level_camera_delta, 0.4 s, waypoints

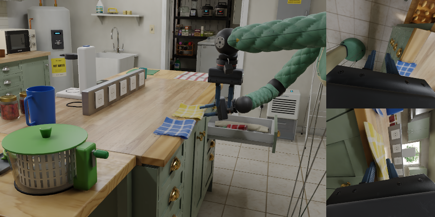R 211 472 1568, -97 21 7, -21 -98 2, 31. L 214 290 1063, 0 100 0, -94 0 34, 28. Base. Camera 1400, 1 28 96, 100 -2 0

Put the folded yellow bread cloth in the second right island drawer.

R503504500500500500486 L501499500500500500500 B500500500
